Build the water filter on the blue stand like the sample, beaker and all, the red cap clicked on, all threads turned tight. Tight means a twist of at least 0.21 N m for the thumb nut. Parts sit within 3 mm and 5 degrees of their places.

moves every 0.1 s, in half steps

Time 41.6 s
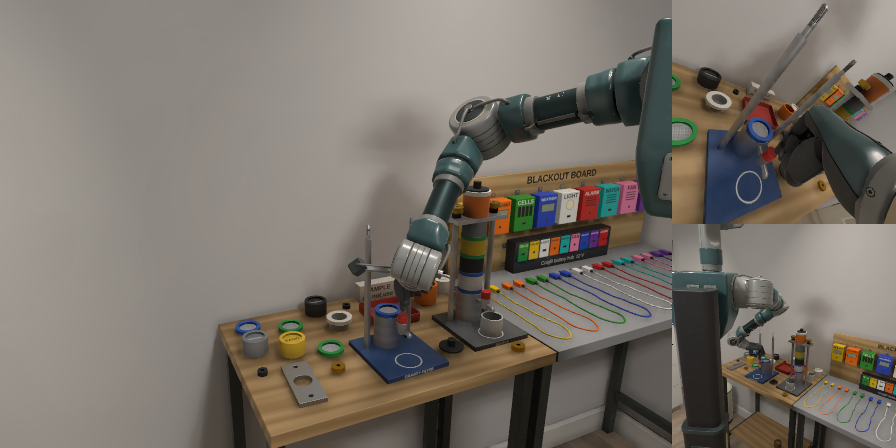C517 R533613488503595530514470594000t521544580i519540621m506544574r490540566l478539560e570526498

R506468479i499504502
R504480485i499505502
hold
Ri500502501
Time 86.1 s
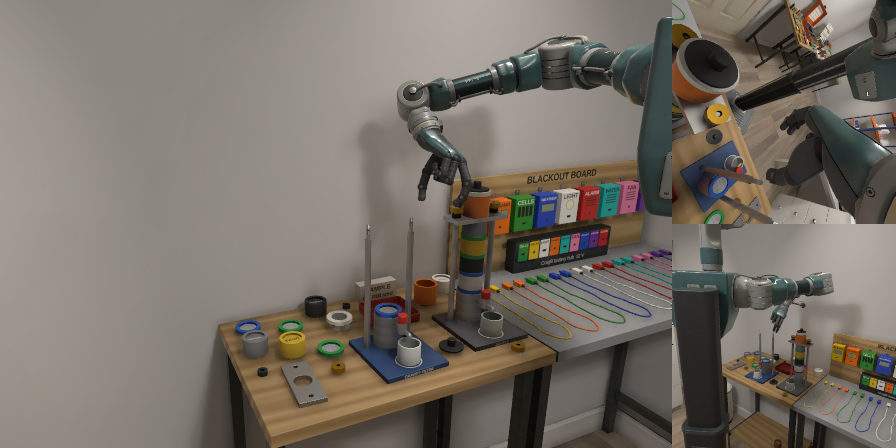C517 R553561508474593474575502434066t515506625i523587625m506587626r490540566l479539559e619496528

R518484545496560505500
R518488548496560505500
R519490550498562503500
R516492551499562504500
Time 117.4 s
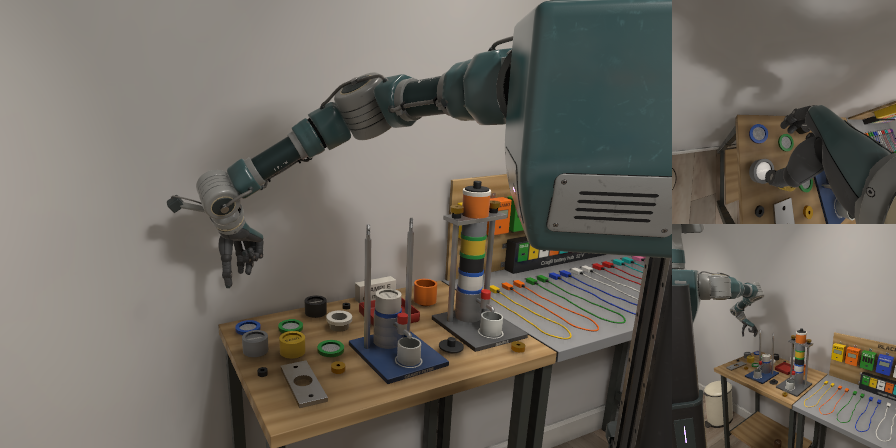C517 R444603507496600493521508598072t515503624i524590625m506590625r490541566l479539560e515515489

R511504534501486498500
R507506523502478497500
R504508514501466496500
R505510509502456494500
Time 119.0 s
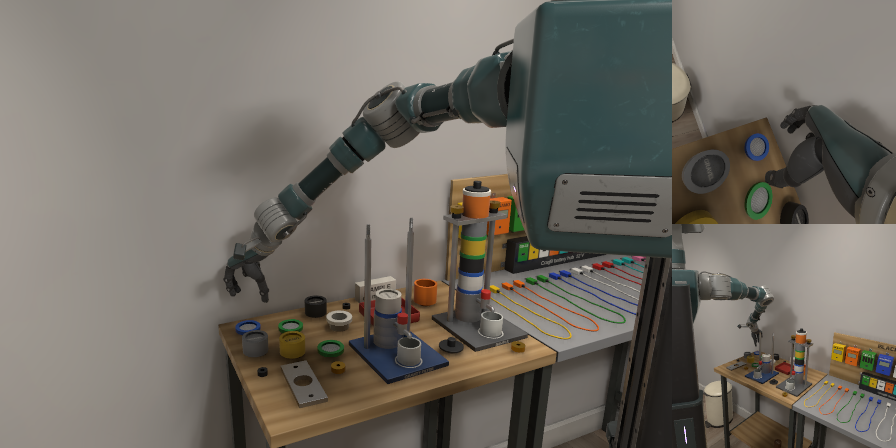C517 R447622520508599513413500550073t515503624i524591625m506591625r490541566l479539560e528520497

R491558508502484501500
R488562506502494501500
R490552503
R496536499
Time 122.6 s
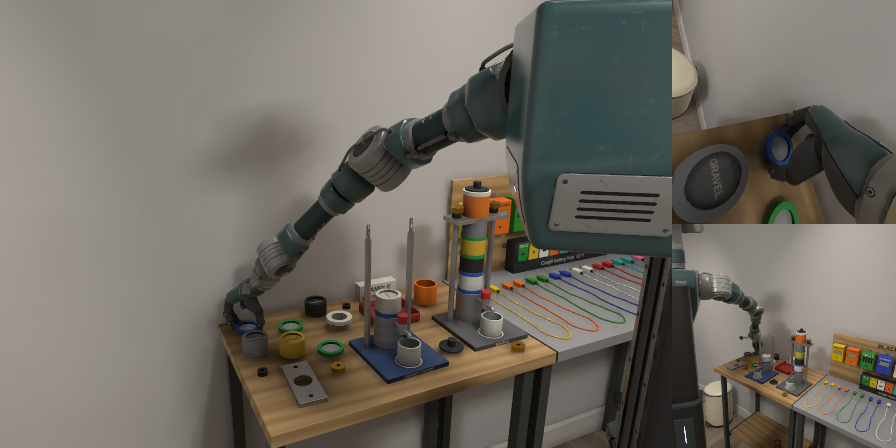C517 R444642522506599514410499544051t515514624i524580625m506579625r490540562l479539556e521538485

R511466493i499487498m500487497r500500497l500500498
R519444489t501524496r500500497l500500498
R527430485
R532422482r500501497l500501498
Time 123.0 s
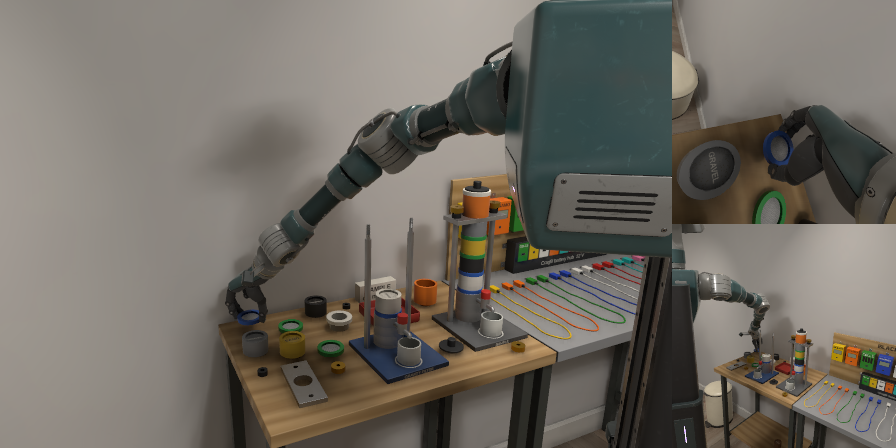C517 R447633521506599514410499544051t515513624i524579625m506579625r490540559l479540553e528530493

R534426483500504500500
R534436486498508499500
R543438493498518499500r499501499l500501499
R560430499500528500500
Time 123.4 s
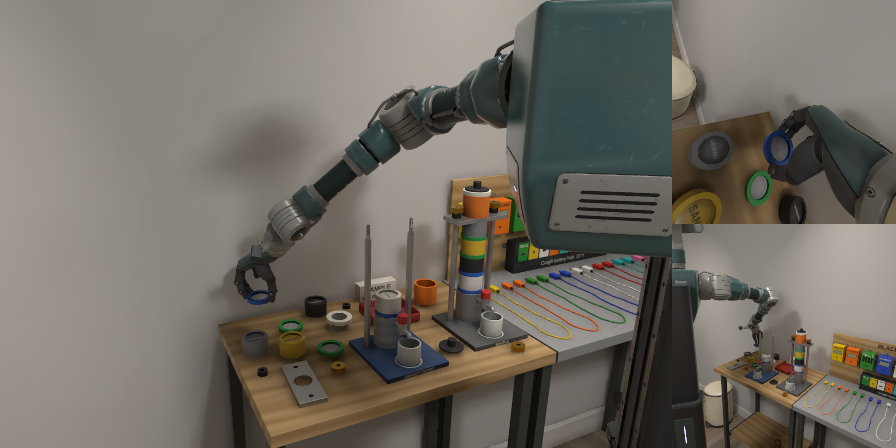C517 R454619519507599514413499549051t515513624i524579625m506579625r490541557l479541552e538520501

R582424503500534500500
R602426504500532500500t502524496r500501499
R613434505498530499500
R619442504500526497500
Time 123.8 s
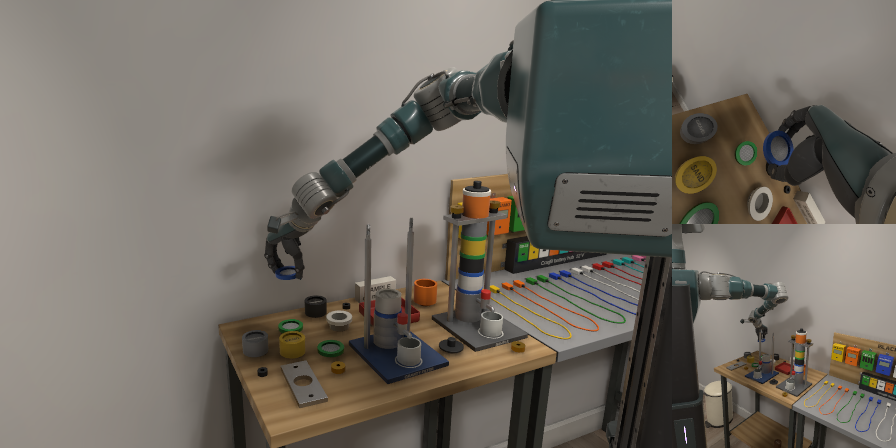C517 R473605520509599512426499567051t515513624i524579625m506579625r490542556l478542551e557512508

R618450502500526497500
R619454497500526500500
R620460493500528500500
R623466490500528497500
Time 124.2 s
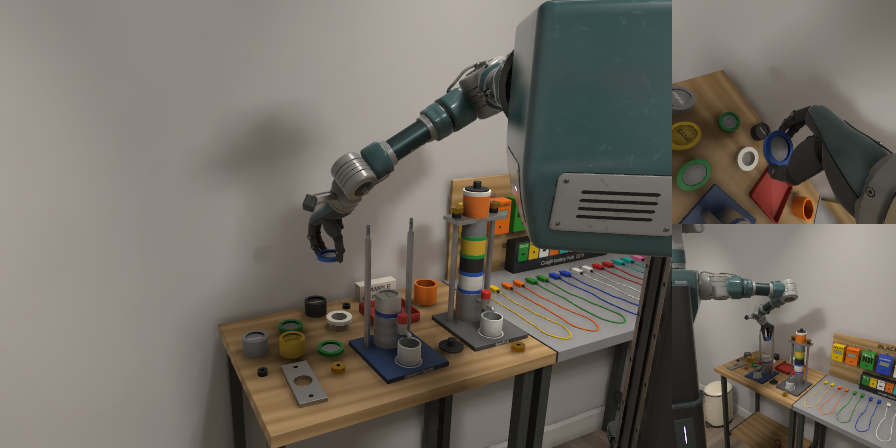C517 R497595520511599510439499580051t515513624i524579625m506579625r490542556l478542551e579507508

R614476481500528497500
R601490472498526499500
R580508466498520499500
R558524462498512499500e522500492
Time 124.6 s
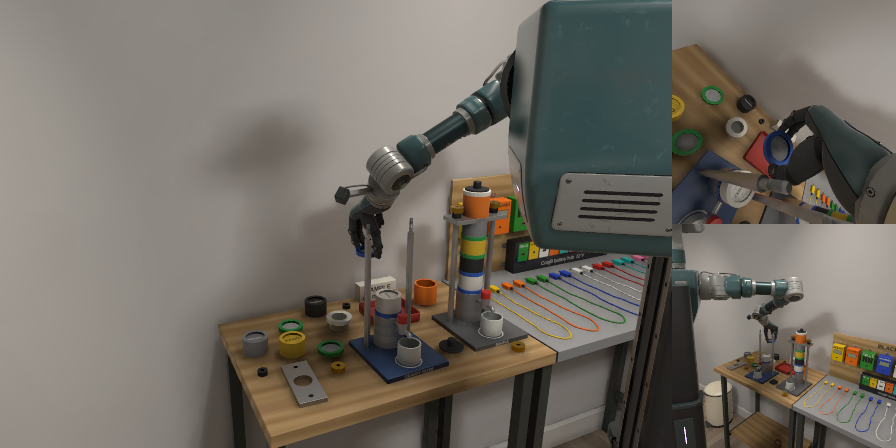C517 R517593516513599507454500589051t515513624i524579625m506579625r490542556l478542551e593504505

R537536460500506500500e501504498
R525542459e485508503
R519544459e475506506
R518544461e472508506
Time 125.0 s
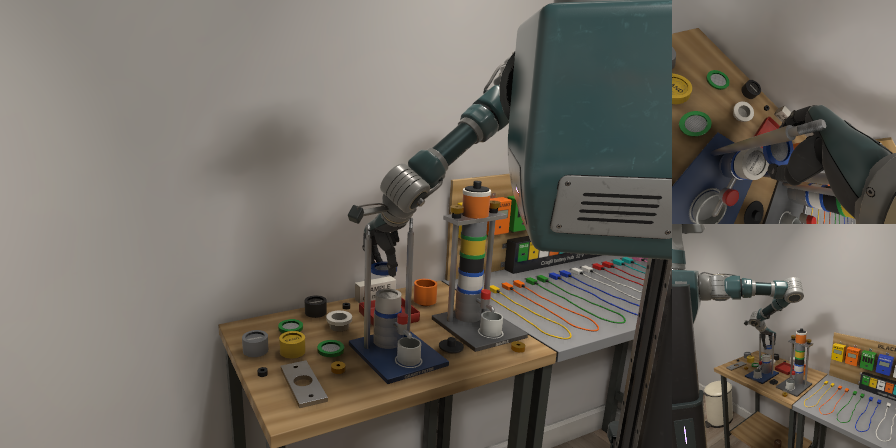C517 R523601508513599507457500590051t515513624i524579625m506579625r490542556l478542551e592505506

R516540467
R510534477
R507524488
hold
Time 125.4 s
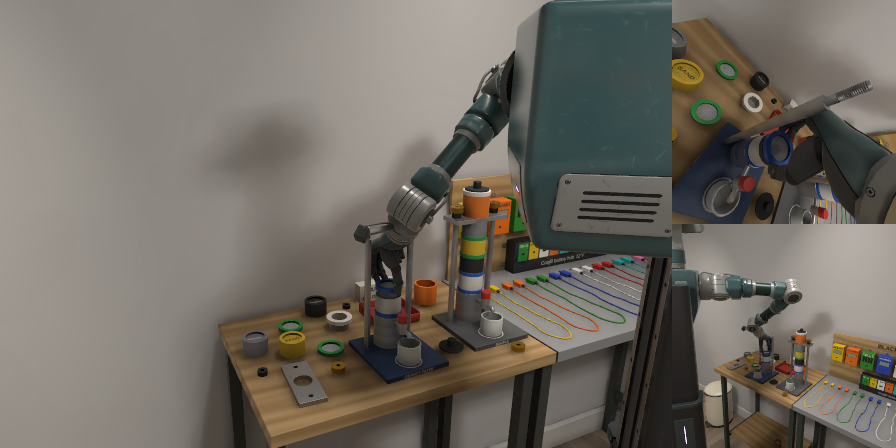C517 R526608503514599506457500590051t515513624i524579625m506579625r490542556l478542551e586507507

hold
hold
R498500496
R498502496500500503500
R498506496
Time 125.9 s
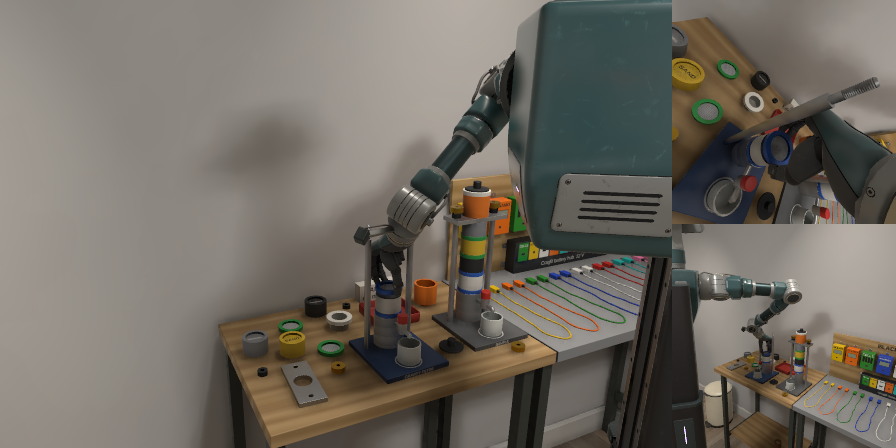C517 R525609503513599506457500590051t515513624i524579625m506579625r490542556l478542551e586508507

R500512497
R500514497
R501514498
hold
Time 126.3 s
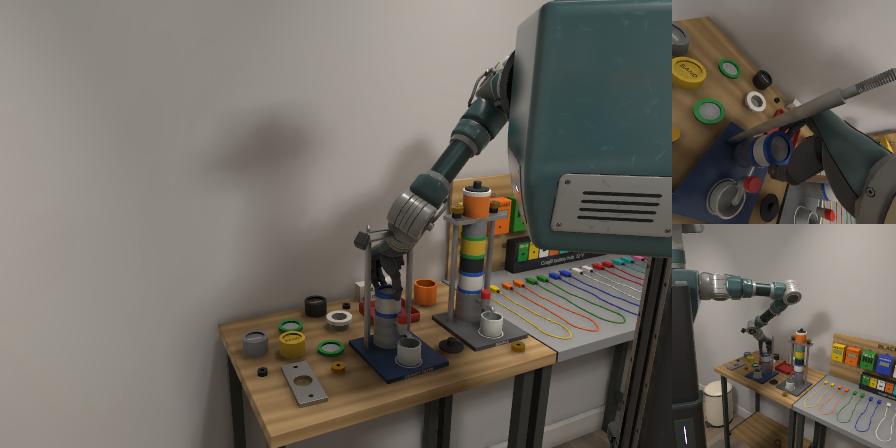C517 R525612503513599506457500590051t515513624i524579625m506579625r490542556l478542551e584509507

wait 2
Rt502518497i498491499m500491498
R501500498t501506500i499497500m500497500
Rt500499500i500501500m500501500
Rt500499500
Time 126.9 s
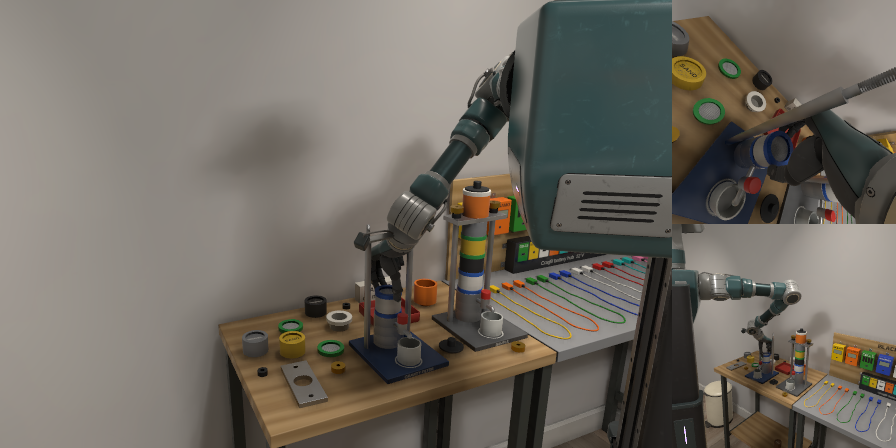C517 R525612503512599506457500590054t516511624i524580625m506580625r490542556l478542551e584509507

Rt500499500i500502500m500502500
R501498498t500498500i500502500m500502500
R500486500t500495500i500506500m500507500r500499501l500499501
R498472503t500492500i500508500m500510500r500497503l501498503
R494462511t500494500m500508500r500498506l500498505
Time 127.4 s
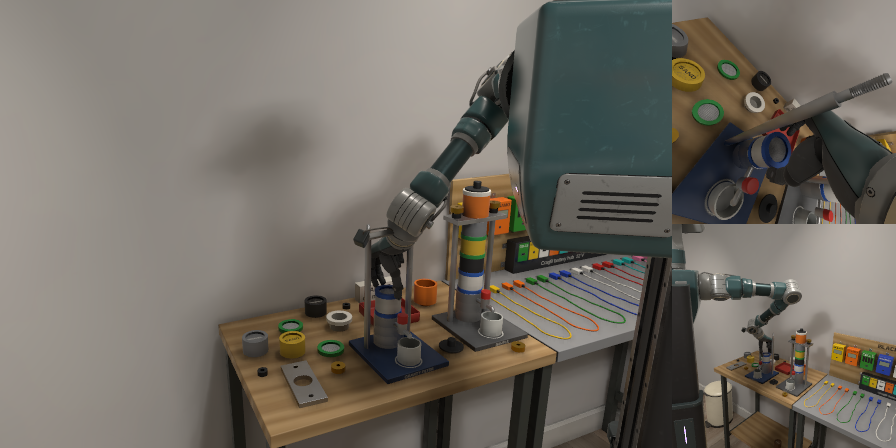C517 R525609504513599506457500590065t515506624i524586625m506586625r490541557l478540552e586508507

R492460517t500497500l500499503
R489458524r500500503l500500502
R485456529r500500502l501500502
R483452535t500501500r500500502
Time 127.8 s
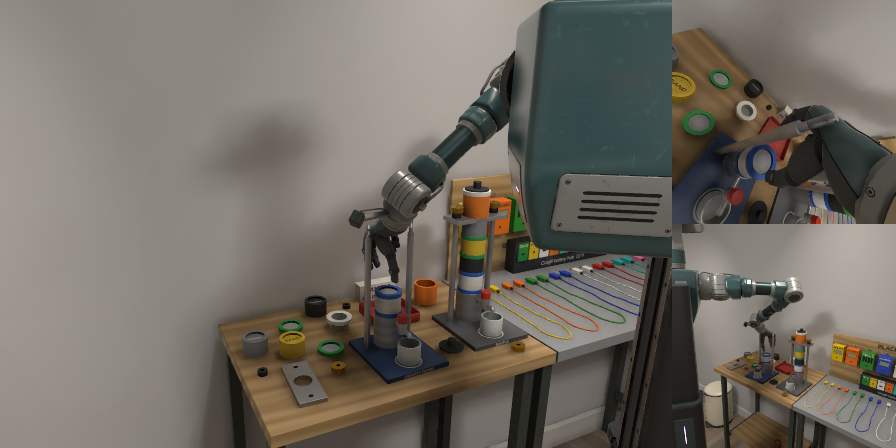C517 R523601509512599506457500590072t515503624i524589625m506590625r490540562l478539556e591505506

R480452538r500500502
R473458540500502500500r500500502l500500502
R465470541500506500500r500500502
R444490548500514500500r500500502l500500502
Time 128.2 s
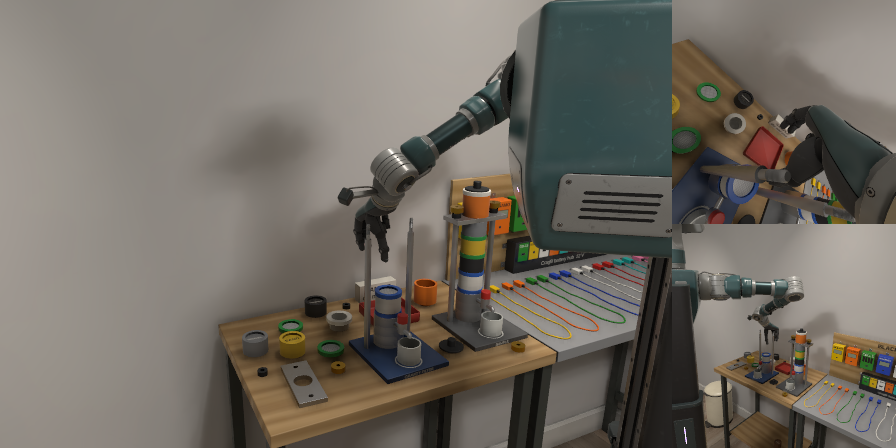C517 R517593517512599506458500591071t515504624i524589625m506590625r490540565l478539558e593504505

R425510556500522500500
R411532562500536500500
R406546564501548498500
R410556559501554498500e345538500
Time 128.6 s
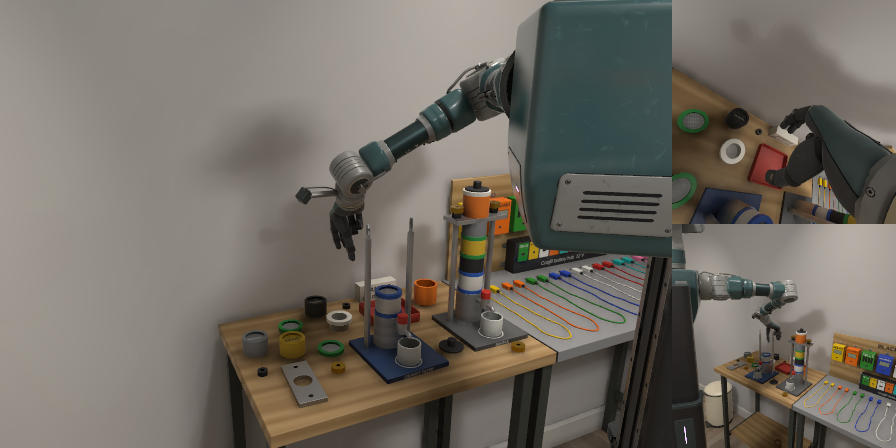C517 R501598530514599502480501598071t515504624i524590625m506590625r490540566l478539559e572510509

R418562555503556500500
R434566548503554500500
R452574538501548498500
R471576528503538500500
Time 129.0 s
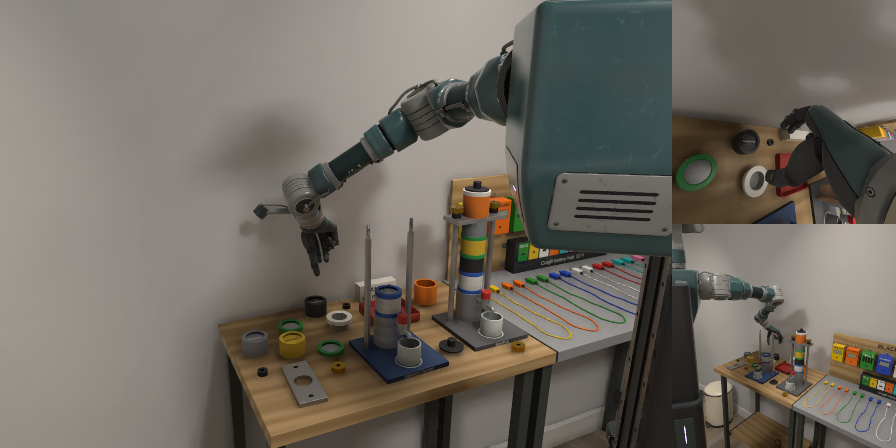C517 R486612539515599495517502598071t515504624i524590625m506590625r490540566l478539559e545519504

R484574520502528501500
R498564516502518501500
R503552512502510501500
R503540505
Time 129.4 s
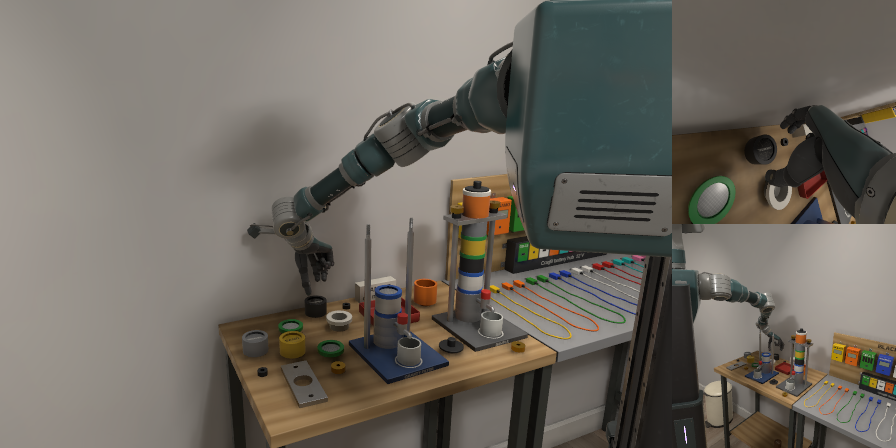C517 R484626543514599493532503595071t515504624i524590625m506590625r490540566l478539559e533530497

R502532501
R501518498
hold
hold
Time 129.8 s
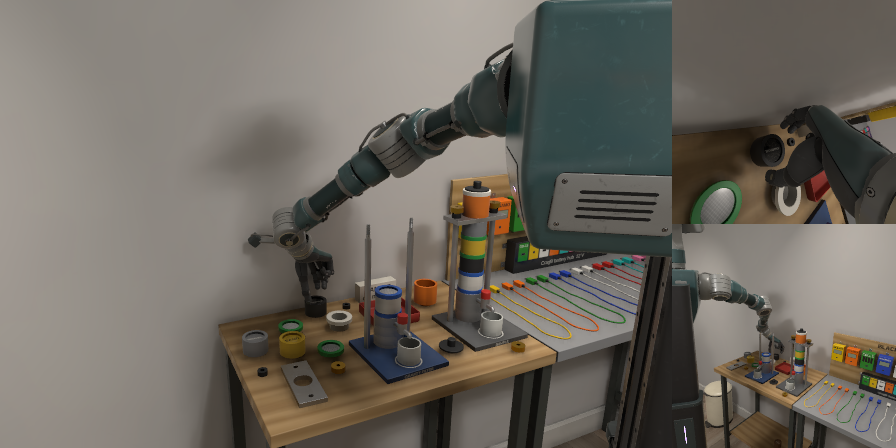C517 R484631544514599493532502595071t515504624i524590625m506590625r490540566l478539559e531534494

hold
hold
hold
R502496497
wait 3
R502512497
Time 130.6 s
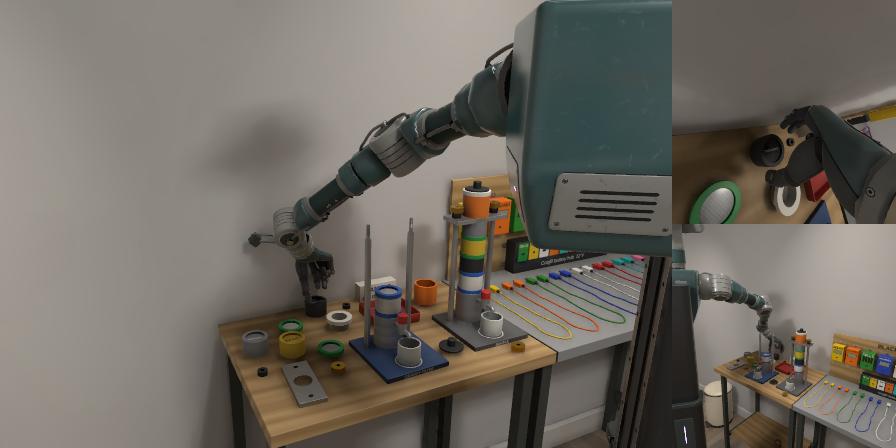C517 R484631544514599493532502595071t515504624i524590625m506590625r490540566l478539559e531533494

R504528498498500499500
R504536495
R502530497
R504518495
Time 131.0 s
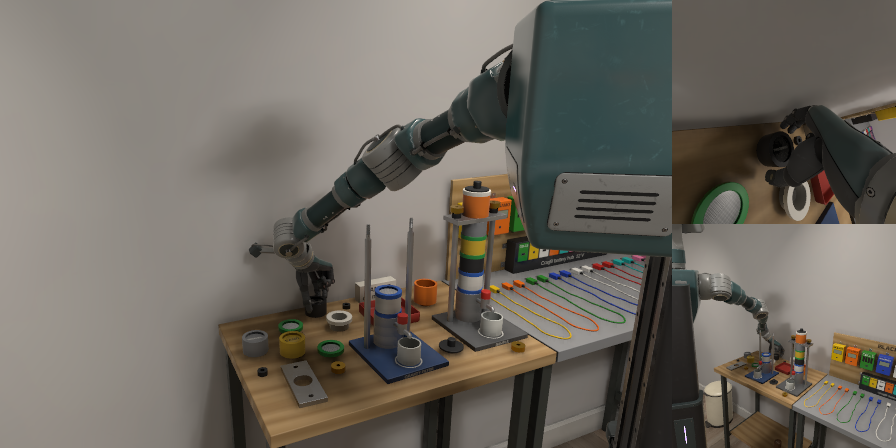C517 R484638544515599492532503595071t515504624i524590625m506590625r490540566l478539559e528539489

hold
hold
R502496497
hold
Rt500505500i500494500m500495500
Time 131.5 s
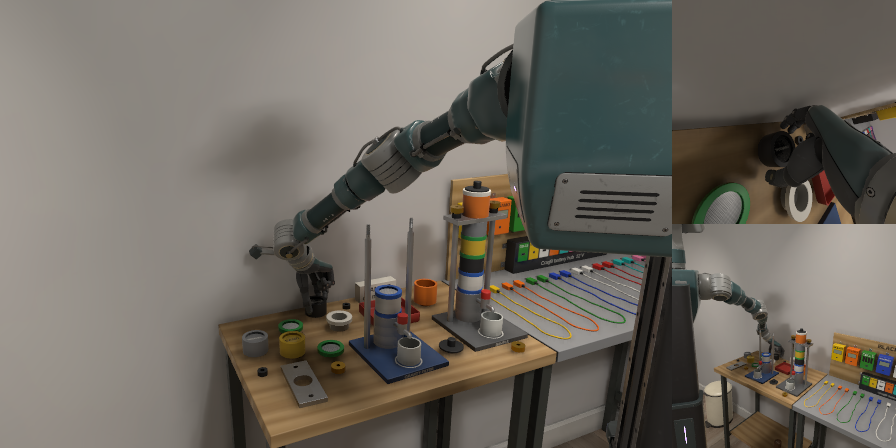C517 R484638544514599492532503595071t515504624i524589625m506590625r490540566l478539559e528540489

hold
Rt500505500i500494500m500495500
Rt499504500i500495500m500495500
Rt499504500i500495500m500495500
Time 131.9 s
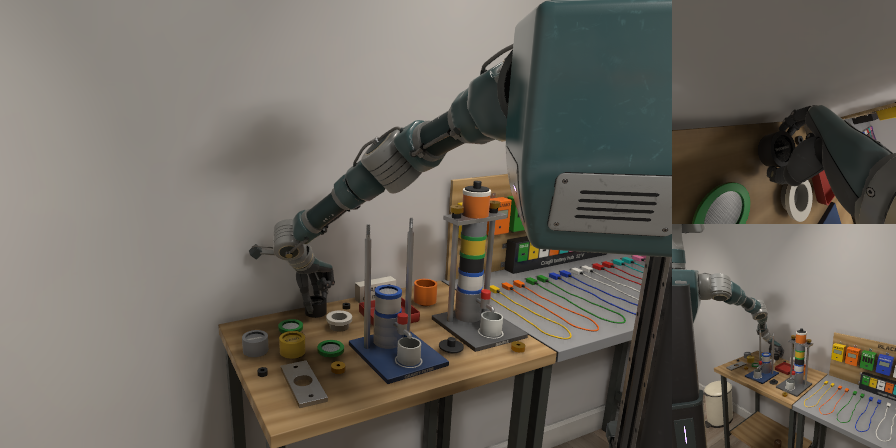C517 R484638544514599492532503595058t515510624i524582625m506583625r490540566l478539559e527540489

Rt500504500i500495500m500495500
Rt500504500i500495500m500495500
Rt500499500i500499500m500495500
Rt500499500m500495500
Rt500501500m501500500
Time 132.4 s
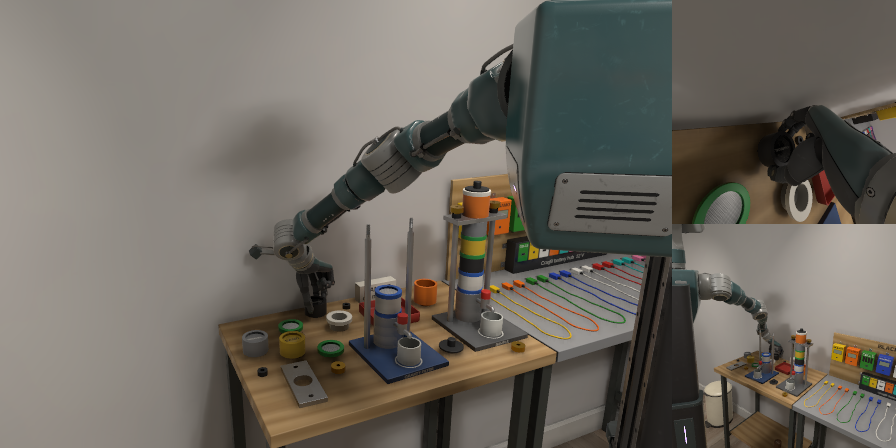C517 R484638544514599492532503595053t515510624i524579625m506577626r490540566l478539559e528540489

Rt501513499i499494500m500496499r500500499l500500499
Rt502524496i499489498m500491497r500500497l501500497
Rt502531494i498485498m499486496
Rt502529494r500500497
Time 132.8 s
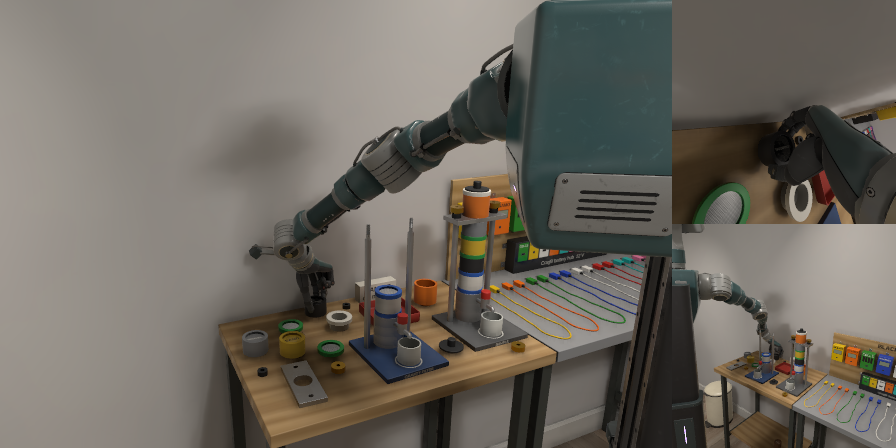C517 R484638544514599492532503595049t515514624i524578625m506577625r490540564l479539557e528540489

R502490497t502530494i498483497m500485496r500500497l501500498
R502480494i499483497l501500498
R500464490r500500497l500500498
R496448479t502530493i499484497r500500497l500500498
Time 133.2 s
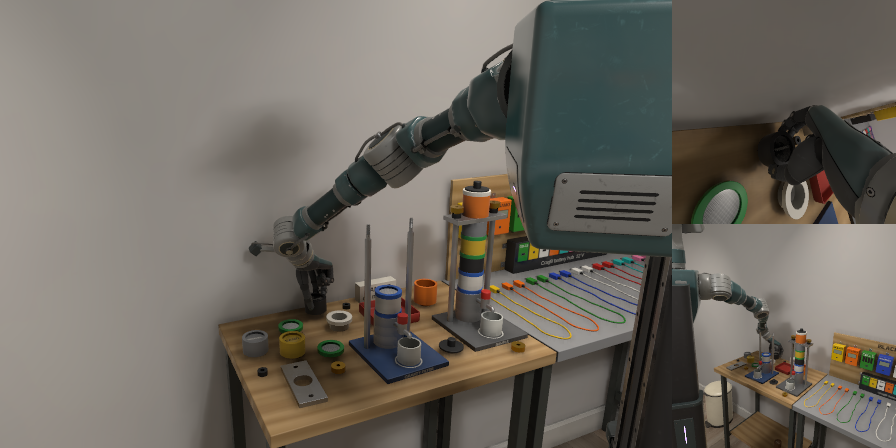C517 R484635543514599493532503595048t515513624i524577626m506576625r490540561l479539555e529537491

R495438473
R494438469r500501498l500501498
R504438470500494500500
R521436470500482500500
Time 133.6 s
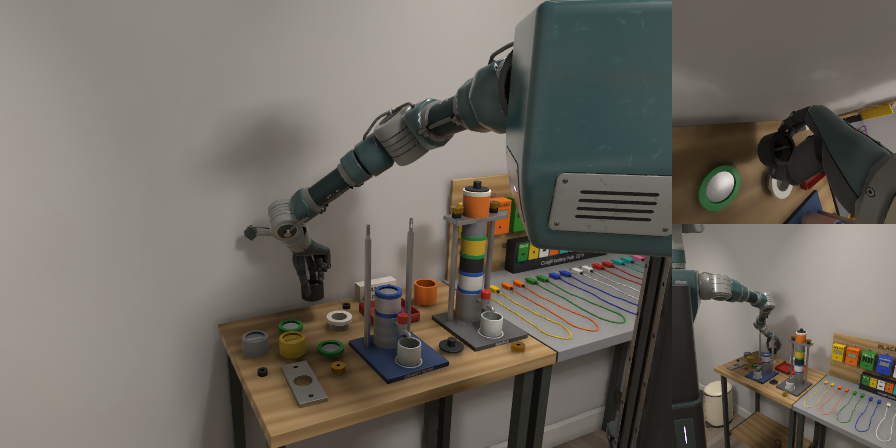C517 R483623538514599493530502595048t515514624i524577626m506576625r490540558l479540552e535527498

R543428471500470500500r499501498l500501499
R562418467500460500500
R574410461500454500500
R579410458498454499500r500502499l500501499
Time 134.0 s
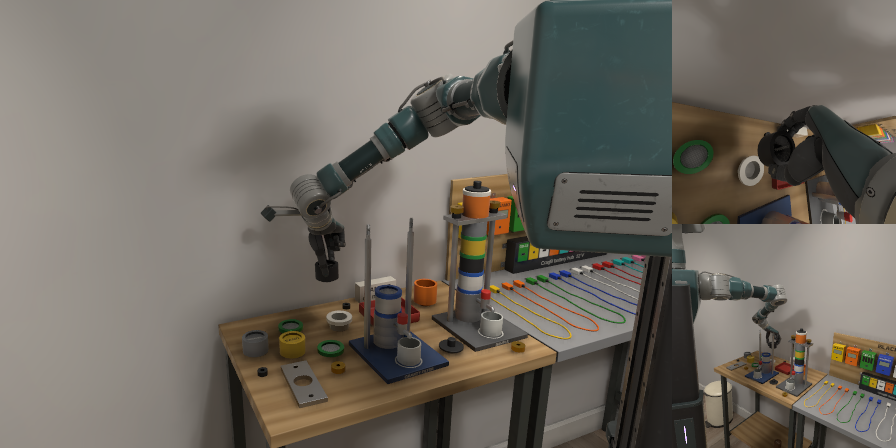C517 R494607533515599498505501600048t515514624i524577626m506576625r490541556l478541551e556515507

R581420452498452499500
R585436444498450499500
R587458438498450499500
R582478435497456500500
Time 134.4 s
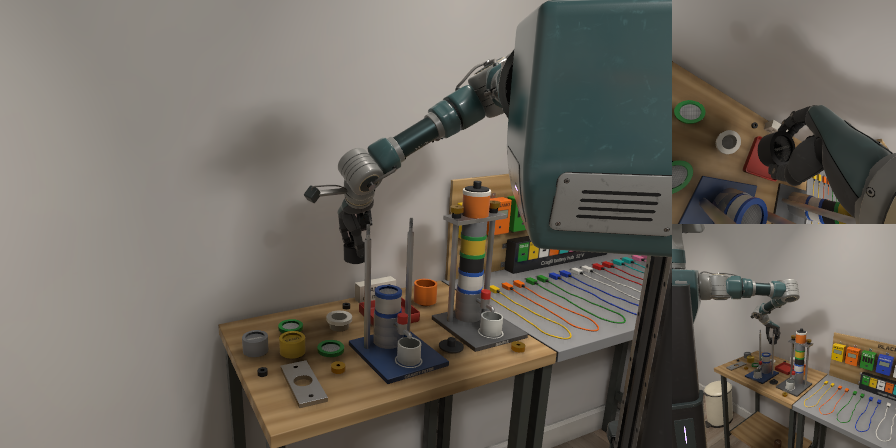C517 R511594523515599505472500596048t515514624i524577626m506576625r490543556l478542551e583506508

R570498433497468500500
R551514436500482500500
R535524439500492500500
R526528444
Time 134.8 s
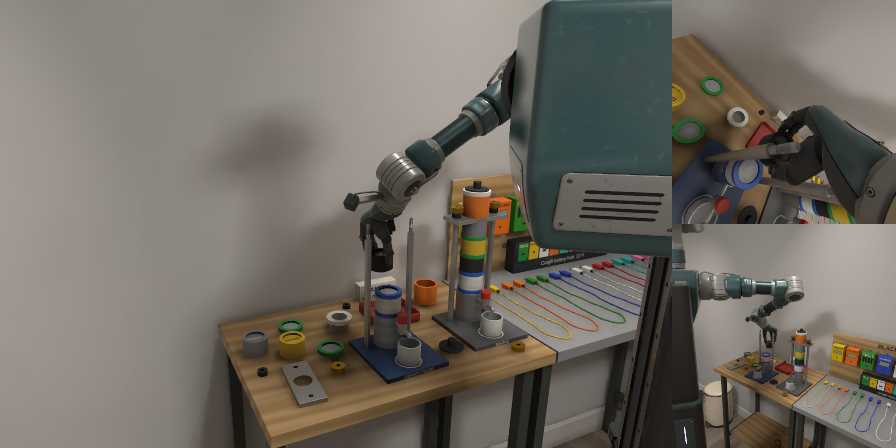C517 R522595510514599507457500590048t515514624i524577626m506576625r490543556l478542551e594504505

R523530452
R516528467
R509522479
hold
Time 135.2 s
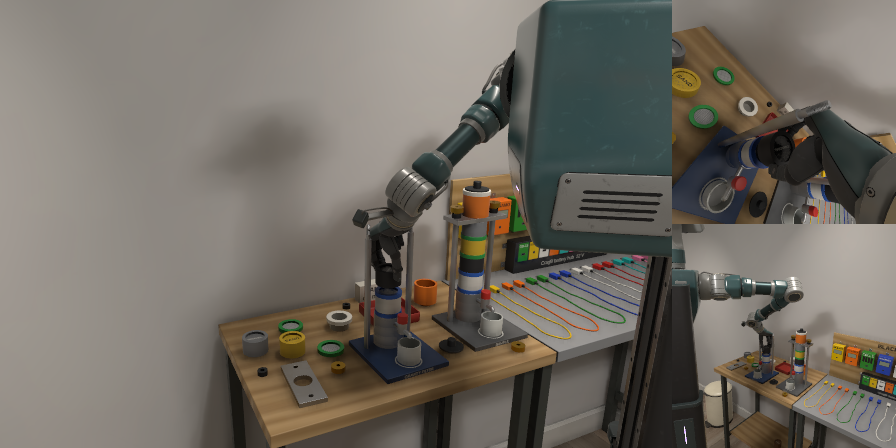C517 R525601503514599506457500590048t515514624i524577626m506576625r490543556l478542551e591505506

hold
R501498498t503530493
hold
hold
hold
R500500497
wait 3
R500500497
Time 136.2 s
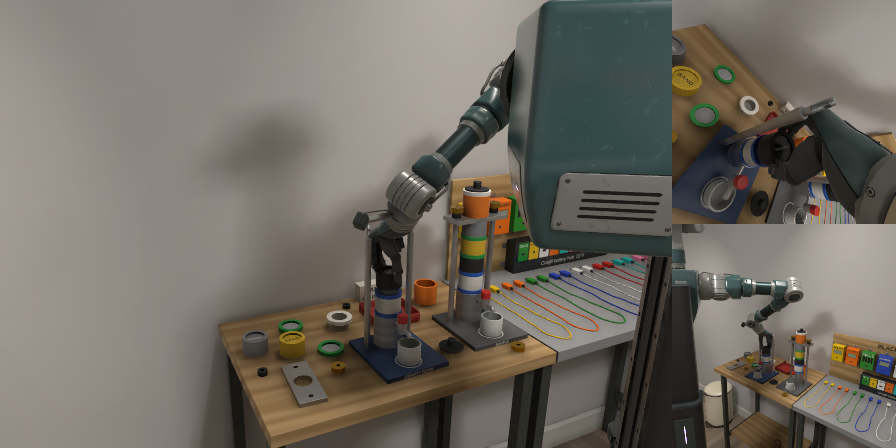C517 R525602503514599506457500590048t515514624i524577626m506576625r490543556l478542551e590505506

R501504498
R501510498
R501514498
R500516497
